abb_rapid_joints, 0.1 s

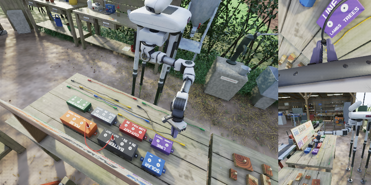R joints -80 97 94 82 -85 -71 32, 759 414 139, 28 20 -94, -55 -77 -32, 11. Torso joints 662. Base. Camera 1208 311 854, -67 -24 -71, -42 90 9
MoveAbsJ [-79.9,97.3,94.4,82.1,-85.2,-71.1,32.4], vmax, fine, tool0;
g_MoveTo 11.2;
Set_torso [661.8];
Set_base [0.0,0.0,0.0];

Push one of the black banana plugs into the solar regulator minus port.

MoveAbsJ [-76.4,94.1,91.9,80.6,-85.6,-66.2,19.8], vmax, fine, tool0;
g_MoveTo 0.0;
Set_torso [660.6];
Set_base [0.0,0.1,0.0];
